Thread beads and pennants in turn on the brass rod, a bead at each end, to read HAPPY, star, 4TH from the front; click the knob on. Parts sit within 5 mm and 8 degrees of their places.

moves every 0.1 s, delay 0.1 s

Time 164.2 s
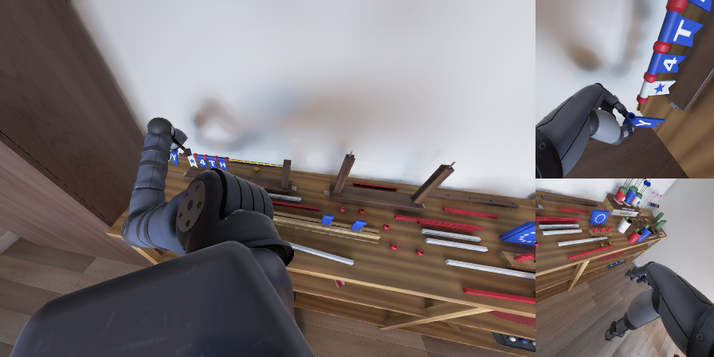C546 R623578220500600500594500534096t515488623i521606624m504606625r487607622l472604602e595568141 L393620411439578513469491405005t515468624i516440625m507456566r490459559l478459553e422603308 E570546

L485517514500489502500
L492516511501492502500
L498512507501496501500
L501505503t502494498
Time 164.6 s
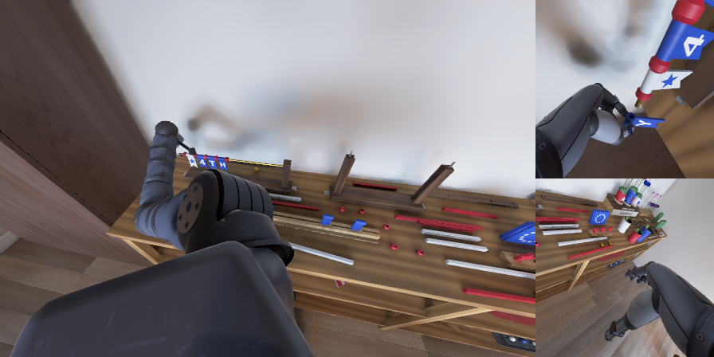C546 R623578220500600500594500534096t515488623i521606624m504606625r487607622l472604602e595568141 L388627415436576505482491402005t515468624i516440625m507456566r490459559l478459553e425603313 E570546

hold
hold
hold
L506500500
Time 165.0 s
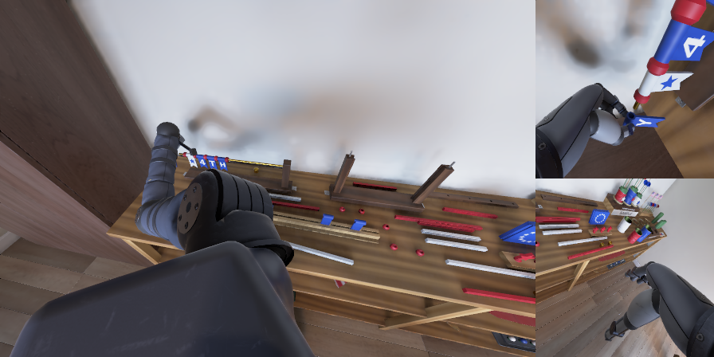C546 R623578220500600500594500534096t515488623i521606624m504606625r487607622l472604602e595568141 L388627415436576506481492402005t516467624i516440625m507456566r490459559l478459553e425603313 E570546

L511500499
L512500498
L511500498500500501500
L510500498
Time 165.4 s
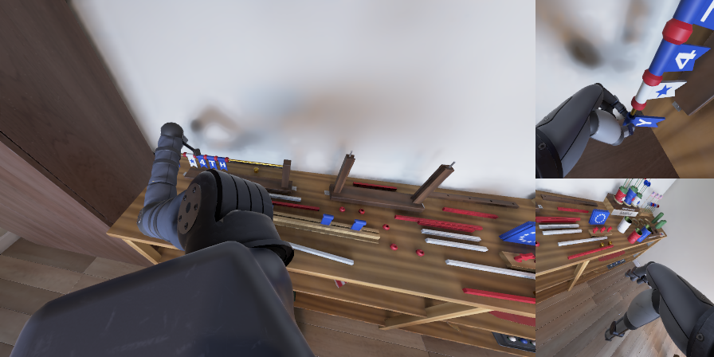C546 R623578220500600500594500534096t515488623i521606624m504606625r487607622l472604602e595568141 L393627415436576506481492402005t516467624i516440625m507456566r490459559l478459553e426605312 E570546

L511500498
L515500497
L520500496
L523500495
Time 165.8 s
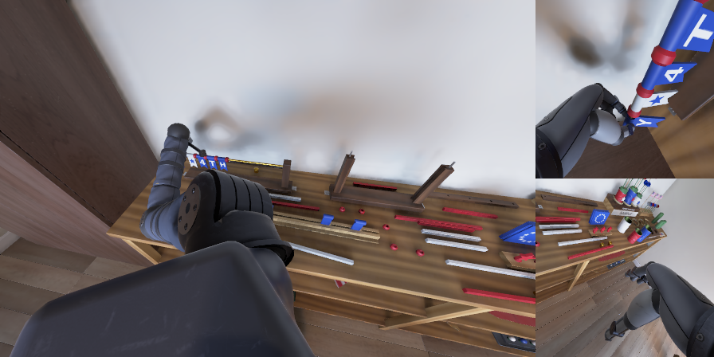C546 R623578220500600500594500534096t515488623i521606624m504606625r487607622l472604602e595568141 L400627413435576506481492402005t516468624i516440625m507456566r490459559l478459553e428607311 E570546

L525499495
L520500496
L514500498
L507500499t500494499
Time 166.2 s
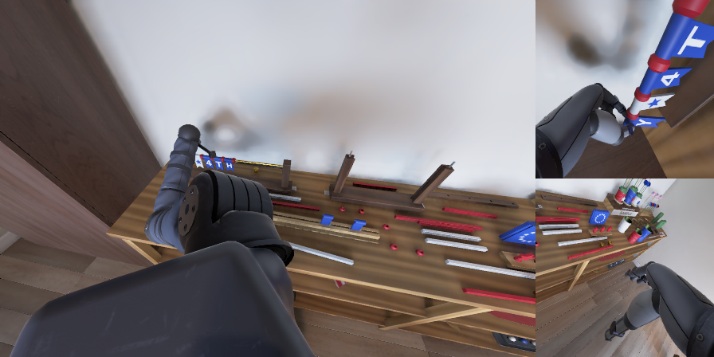C546 R623578220500600500594500534096t515488623i521606624m504606625r487607622l472604602e594568141 L409627411435576506481492402005t516467624i516440625m507456566r490459559l478459553e430610310 E570546

hold
hold
hold
L500499500t500496499i501504499
